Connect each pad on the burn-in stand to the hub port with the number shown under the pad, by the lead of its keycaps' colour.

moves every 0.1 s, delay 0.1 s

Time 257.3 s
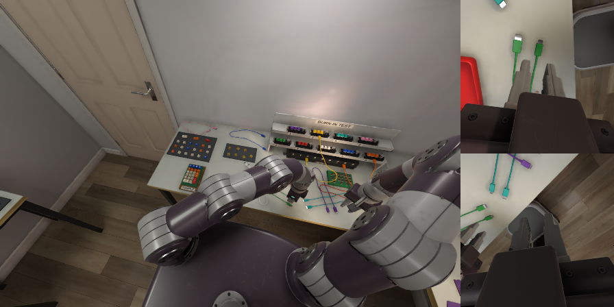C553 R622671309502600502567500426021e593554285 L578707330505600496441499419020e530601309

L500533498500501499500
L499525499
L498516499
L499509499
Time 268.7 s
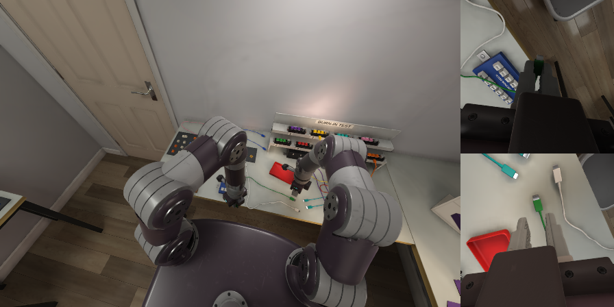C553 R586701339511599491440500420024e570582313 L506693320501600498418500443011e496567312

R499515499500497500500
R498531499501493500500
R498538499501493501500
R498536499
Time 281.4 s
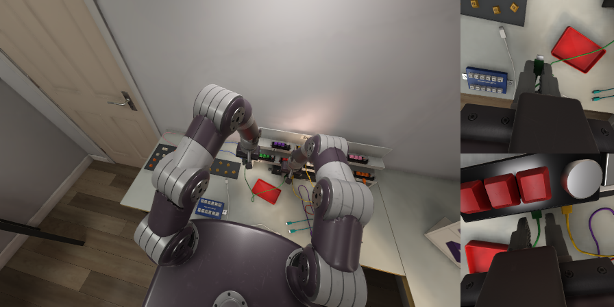C553 R580706367503599514597500477024e569591322 L521668360501600507597501476011e495555322

R496446486 L522499503
R498445486 L534499505500500499500
R501448485 L541499506
R510456482498500500500 L542504507500499498500
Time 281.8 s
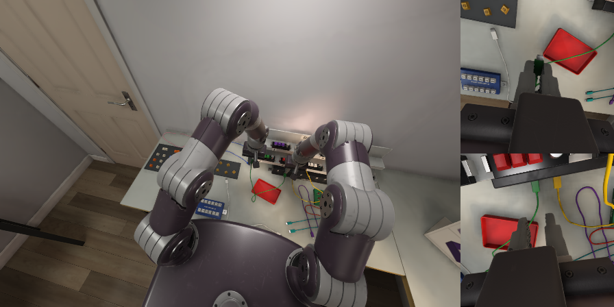C553 R579684361503599514597500477024e568570314 L530667362501600507597501476011e500558322

R519465477497500500500 L538511508
R531477473496500501500 L526523509
R538484471496500501500 L516533510
R535490474 L508540512
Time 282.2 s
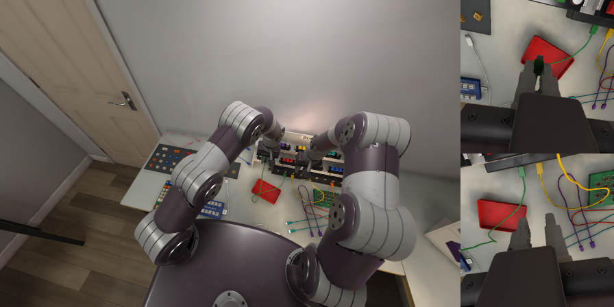C553 R586669352502599511597500477024e571558305 L545673365502600506597500477011e508568324

R527492480497500500500 L503542513
R515495488 L500537513
L500529512
L500519510
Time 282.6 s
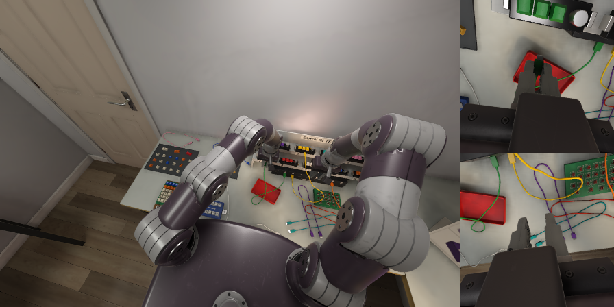C553 R598666344501600508597501477024e577555300 L547690370502600506597499477011e512584330

L500510507
L500504504
hold
hold
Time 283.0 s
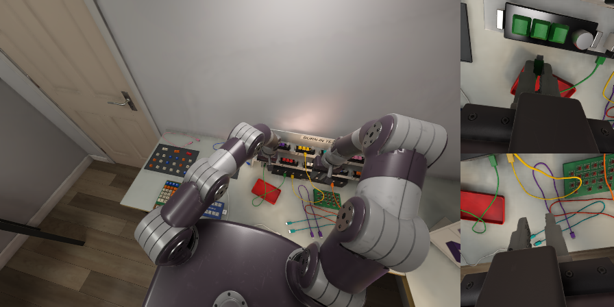C553 R598666343502600508597500477024e577555299 L548695374502600506597499477011e512591332

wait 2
L500499499
L502499500
L502498503
L501498505
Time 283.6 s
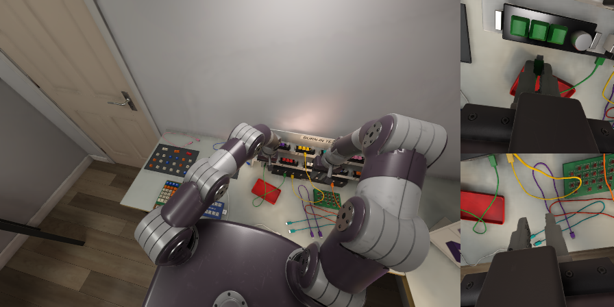C553 R598666344502600508597500477024e577555300 L549695374503600507597499477011e513592332

L500499505
L500500504
L500499503
R499499499 L500499503
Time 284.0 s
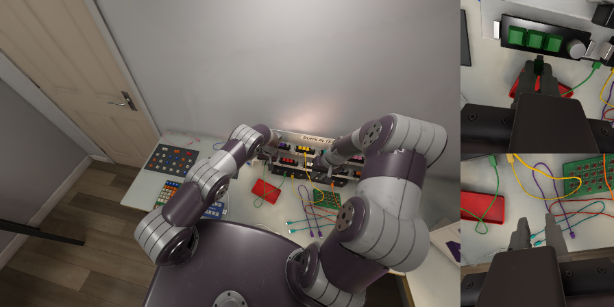C553 R598666343502600508597500477024e577555299 L550695376503600506597499477011e512594332

L500498505
L500498507501500499500
L501498509
L501498511503500499500
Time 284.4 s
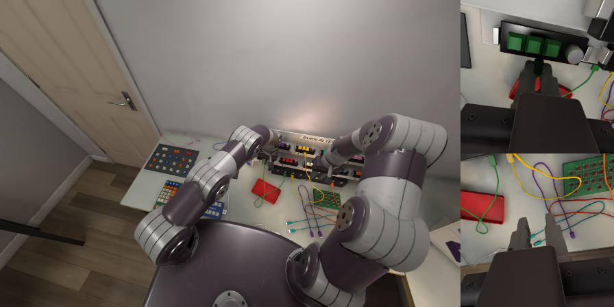C553 R598666344502600508597500477024e577555300 L550696378503600506597499477011e512596333

L501498511
L502498514
L502498514504499499500
L502498513
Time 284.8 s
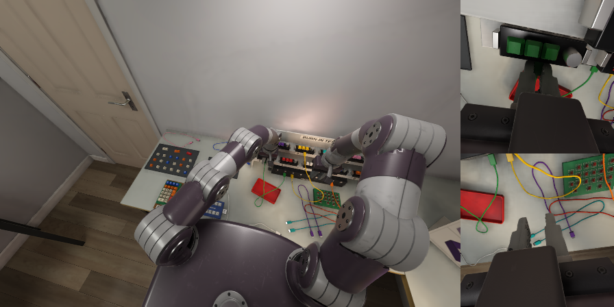C553 R598666345502600508597500477024e578555302 L551696381502600505597499477011e512599336

L501498508503500499500
L499498502502499499500
L499498499501499499500
L498498497
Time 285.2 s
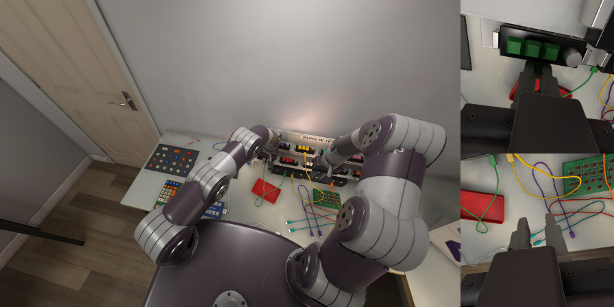C553 R598666344502600508597500477024e577555301 L551696379503600506597499477011e512597334

L498498496
hold
hold
hold
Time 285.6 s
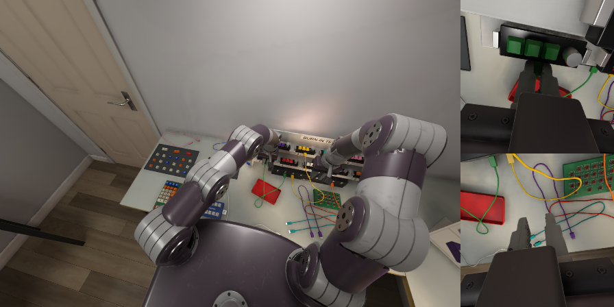C553 R598667343502600507597500477024e577555299 L550696378503600507597498477011e512595332

L498498498
L498498499500500500510
hold
hold
hold
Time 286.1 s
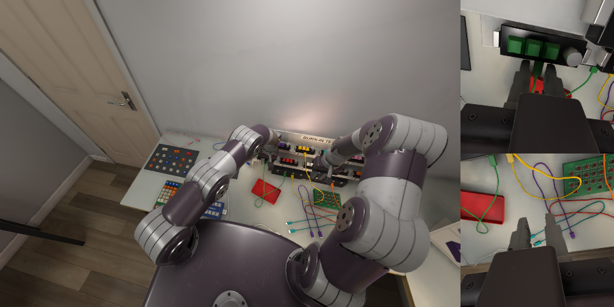C553 R598666343502600508597500477024e577555299 L550695378503600507597498477021e512595333

L499499499
L499492495
L497483490
L495470484
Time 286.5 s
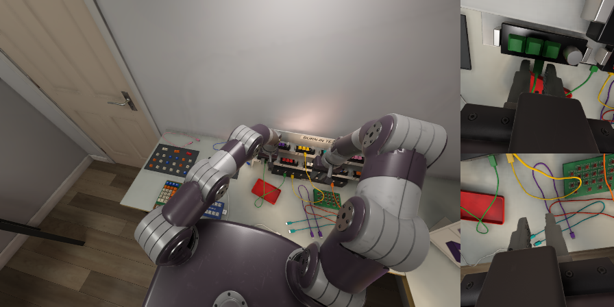C553 R598666343502600507597500477024e577555299 L550694377503600507597498477021e512594332

L494460480
L494454476
L493454473499500501500
L493462475
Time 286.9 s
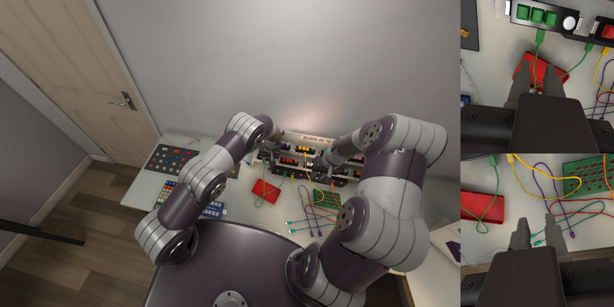C553 R598666343502600508597500477024e577555300 L548679370504600507597498477021e510576327

L494472478500500502500
L496485486
hold
L498499499
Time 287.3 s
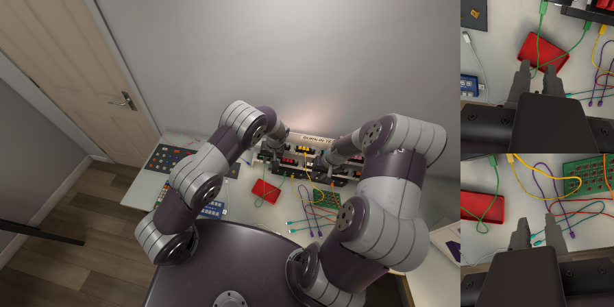C553 R598666344502600508597500477024e577555300 L546667362502600508597500477021e508564321

hold
hold
B500494500
B499484500
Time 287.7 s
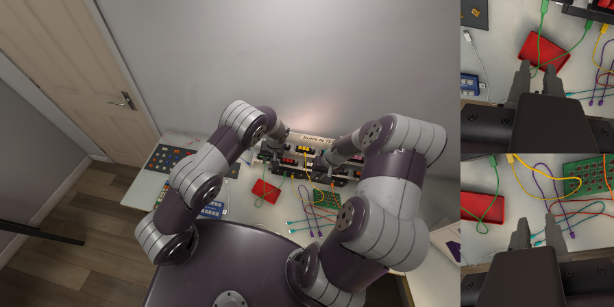C553 R598666344502600508597500477024e577555300 L546667362502600507597500477021e508564320

B498471500
B497461500
B496452500
B496445500
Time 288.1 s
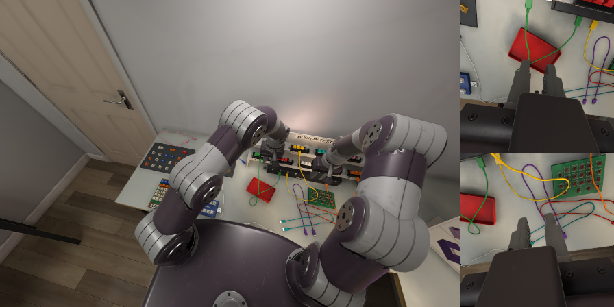C553 R599666343502600507597500477024e579555299 L547667361502600507597500477021e510564320

B496439501
B496438501
B495438500
B495441500
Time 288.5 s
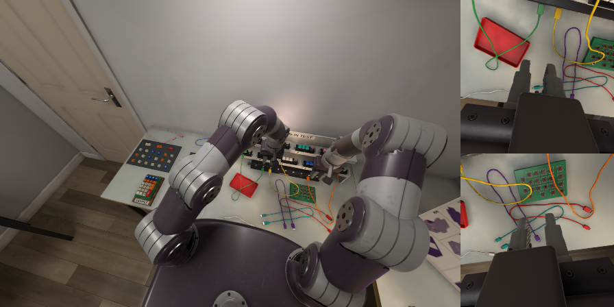C553 R598666344502600508597500477024e577555300 L546667362502600507597500477021e508564321

B496444500
B497452500
B497460500
B497471500
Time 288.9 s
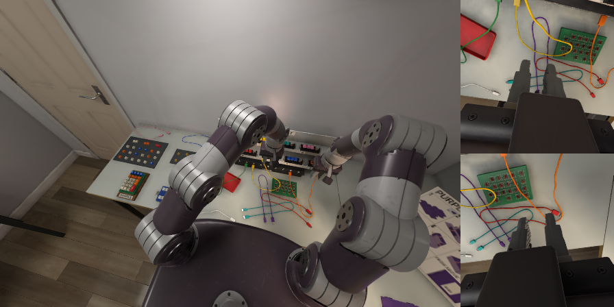C553 R598666344502600508597500477024e576555300 L546667362501600508597500477021e507564321

B498483500
hold
hold
hold
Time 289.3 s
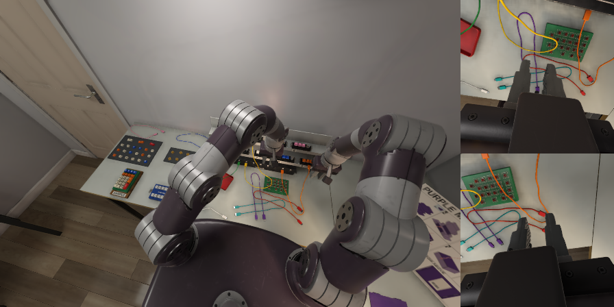C553 R597666344502600508597500477024e575555300 L545667362501600508597500477021e506564321

hold
hold
hold
hold
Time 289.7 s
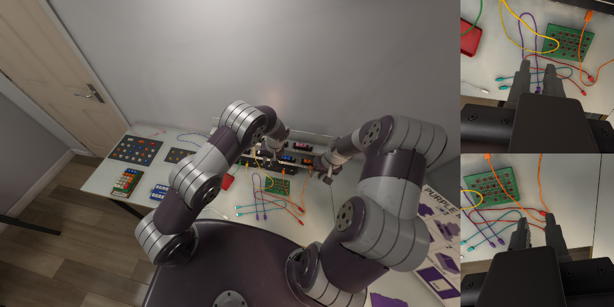C553 R598666344502600508597500477024e578555300 L546667362502600507597500477021e508564320

hold
hold
hold
R504499494500508500500
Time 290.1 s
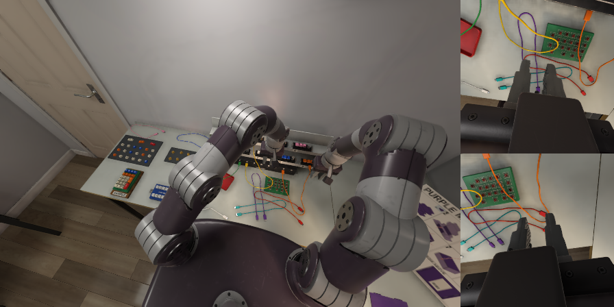C553 R598666344502600508597500477024e577555300 L546667362502600507597500477021e508564321

R508500488500517500500
R512501482500526500500
R515501478500532500500
R517501477499534500500
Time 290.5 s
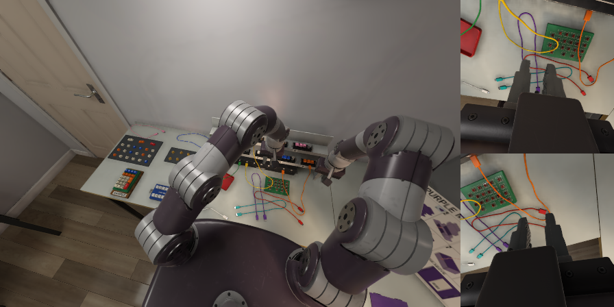C553 R601667339503600507590500456024e579554298 L546667362502600507597500477021e508564320

R517501476499535501500 L500500498500501500500
R517501477500535501500 L506502491500509500500
R517501476500536500500 L513505482500518500500
R517501476499536500500 L520508472500527500500
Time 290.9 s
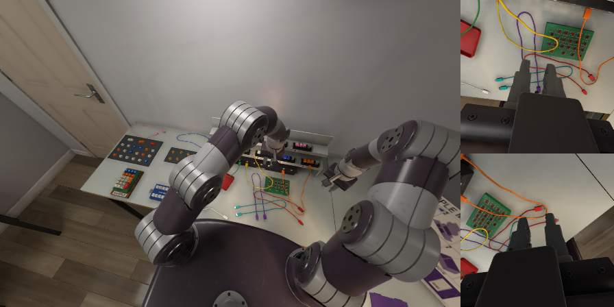C553 R610668330505600505556501417024e583554294 L547668360502600507596500472021e509564320

R517501476499536500500 L525510466500534500500
R517501476500536500500 L527511464500537500500
R517501477500535500500 L527511464500537500500
R517501477500535500500 L528511463500538500500
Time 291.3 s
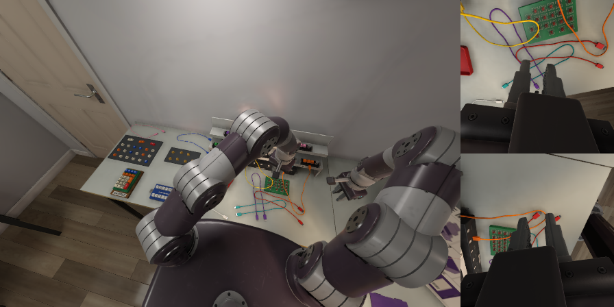C553 R617669320505600502506501400024e587554290 L557672347504600506573501432021e515566314

R517501477500536501500 L528511462500538500500
R517501477500536501500 L528511462499538500500
R517501477500535500500 L527512463499538499500
R516501476500536500500 L526514464500538499500
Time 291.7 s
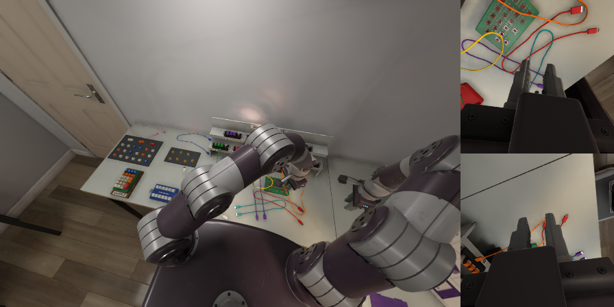C553 R625670310504600500454501411024e593555285 L569677332506600502526500403021e522571307

R516501476500536500500 L525517466500538500500
R516501477500536500500 L522524469500538500500
R517501478500535500500 L519530473500538499500
R517501478500535500500 L517534476500538499500
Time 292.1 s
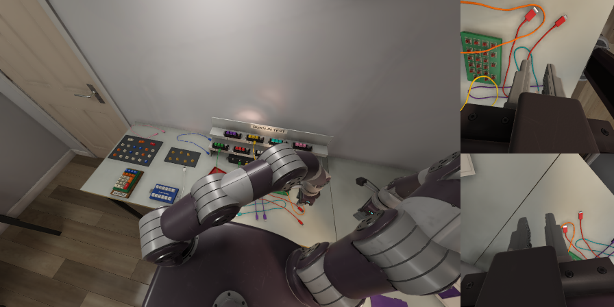C553 R632671300503600498416501446024e598556280 L580685317506600498470500405021e530580301

R516501478500534500500 L515535478500537500500
R513500482500528500500 L512531482500530500500
R509500486500521500500 L509524487500523499500
R504499492500511500500 L504512493500513499500
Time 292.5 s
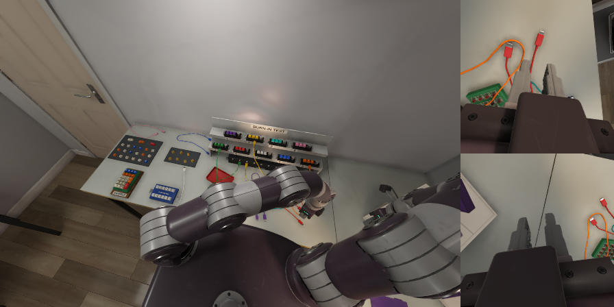C553 R639672291501600498400500492024e602557275 L587700308503600495426499432021e535595297

hold
L499499500
hold
L499501500
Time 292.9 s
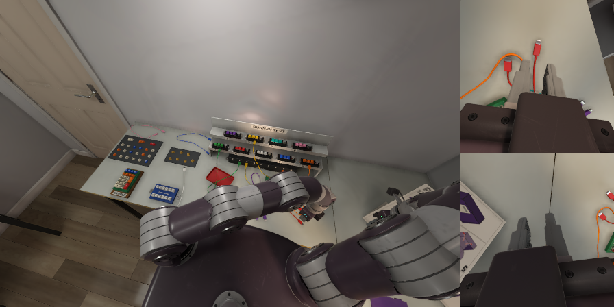C553 R641672290500600498400500502024e603558274 L588703306503600494419499441021e536599296

L499513500500499499500
L499527501500498499500
L498535501
L498533500500499500500
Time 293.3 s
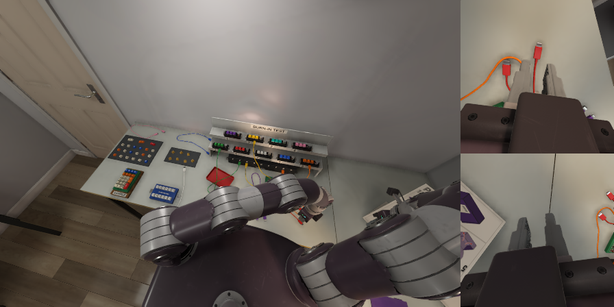C553 R641672290500600498400500502024e603558274 L588709307504600494420500440021e536605296

L498525499
R499499499 L499516499500499499500
L499510499
L499506500
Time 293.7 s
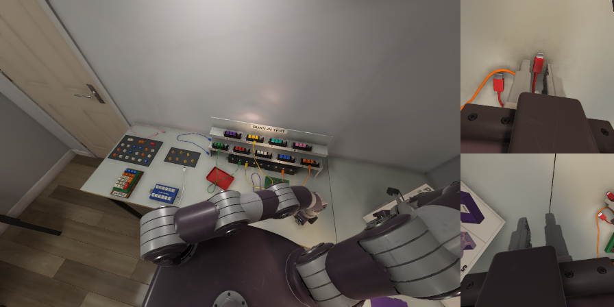C553 R641672290500600498400500502024e603558274 L588720307504600494421499439021e536616296

L499503500
L498502500
hold
L498502500500500500479
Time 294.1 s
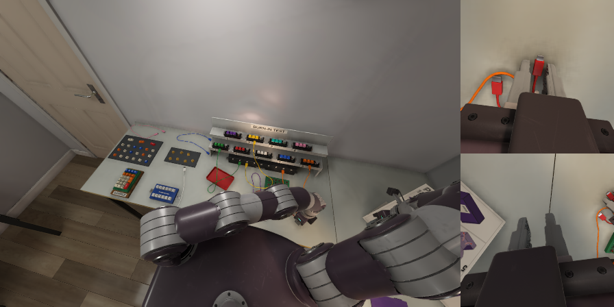C553 R641672290500600498400500502024e603558274 L588722307504600494421500439021e536618296

hold
hold
hold
hold
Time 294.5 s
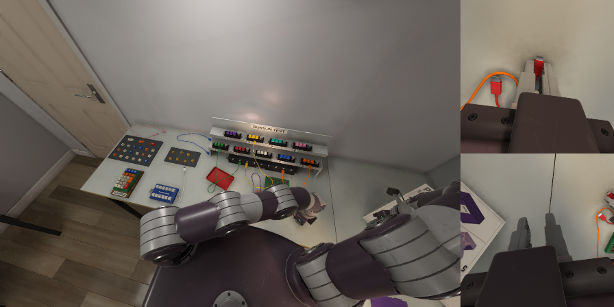C553 R641672290500600498400500502024e604558274 L588722307504600494421499439011e536618297

hold
L498490501
R499499499 L495477502
L493463503
R496499500 L490457503500500501500
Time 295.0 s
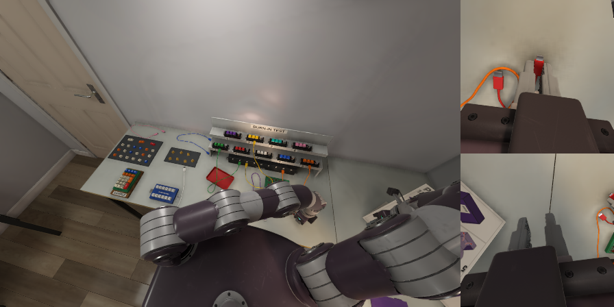C553 R641672289500600498400500502024e603558274 L587717307505600494421500439011e536612297

R488501506499496500500 L489452504
R479505513499492500500 L488454505501501502500
R469509521498489499500 L483456508
R461511526498487499500 L475460512
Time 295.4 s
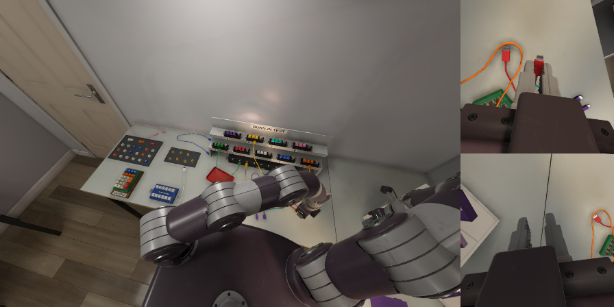C553 R637673293500600497400500496024e601558277 L584699310504600495421500439011e534592298

R457512529498485499500 L466463518
R456513529498485500500 L458468521501501501500
R457513529498485500500 L454471523
R458514528498484500500 L453472524
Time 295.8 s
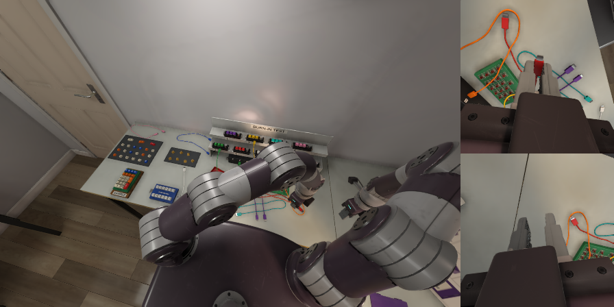C553 R620679305503600493403501476024e594559287 L571684317504600496420501440011e526574302

R460519527498484499500 L451477525501500502500
R463525525499485499500 L450483526
R468531523499485499500 L450490526501501502500
R472535521499486499500 L450496526
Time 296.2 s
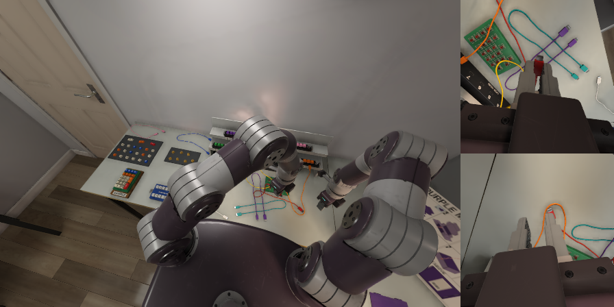C553 R604687317506599490411501454024e585566300 L552675328504600497420501440011e514561307

R477532516499488500500 L457499522
R482525511500491500500 L466499517
R490514506500495500500 L480499509
L492499502
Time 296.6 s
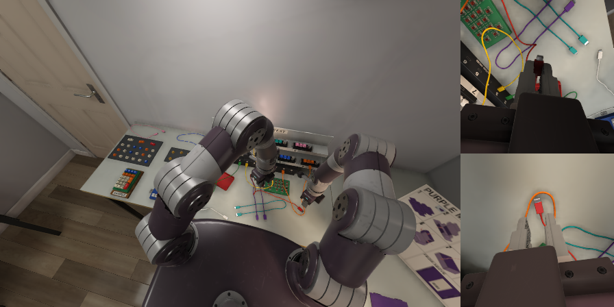C553 R594701324509599489421500439024e579578309 L535674337503600497420500441011e505558313

R500499499501499500500
R500499499
hold
hold
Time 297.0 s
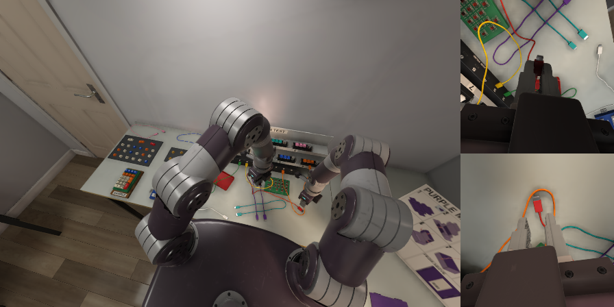C553 R593702325509599490422501438024e579579310 L533674338502600497419500441011e504557314

R499499499
hold
hold
hold
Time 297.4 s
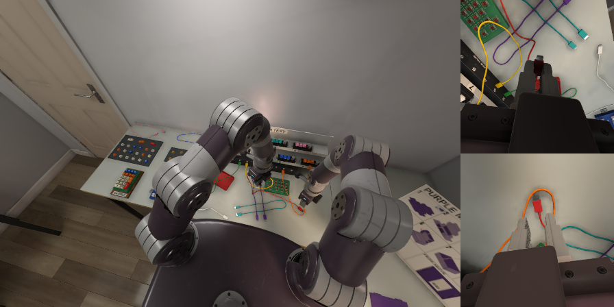C553 R594702325509599490422501438024e579579309 L533674338502600497420500441011e504557314

hold
hold
hold
hold
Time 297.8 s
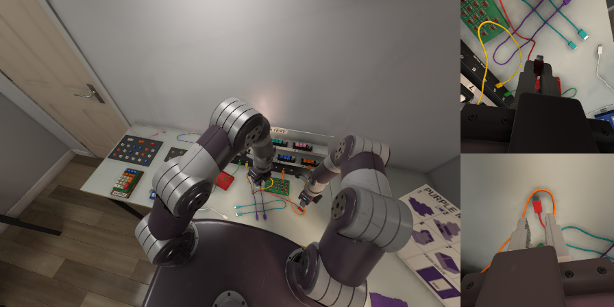C553 R594702325509599490422501438024e579579309 L533674338502600497420500441011e504557314

hold
R493510495503502502493
R488521491506504504500
R485527489507505505500
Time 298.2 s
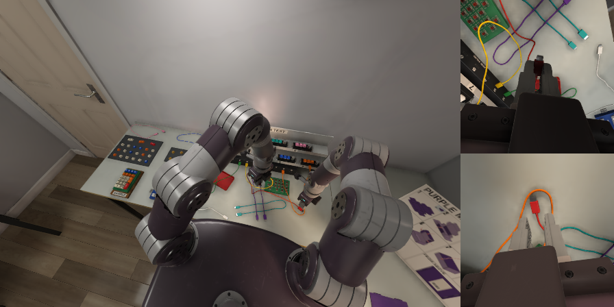C553 R592705323507599492421501439016e579580310 L533674338502600497420500441011e504557314

R486528490507504505500
R490527493505502504500
R496523497503501502500
R499517499
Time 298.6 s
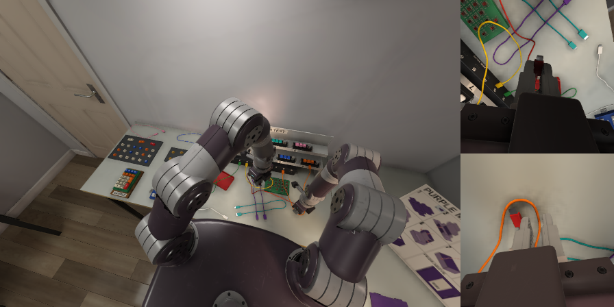C553 R587717320500600500418500443017e582589311 L533674338502600497420500441011e504557314

R499510499500500499484
R499504499500500499500
hold
hold
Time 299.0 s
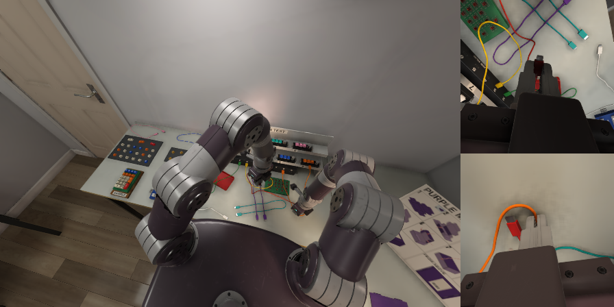C553 R587721320501600501418501443002e582595310 L533674338502600497420500441011e504557314

R499498500
R501492501500499500500
R505485502500497500500
R510482504500493500500
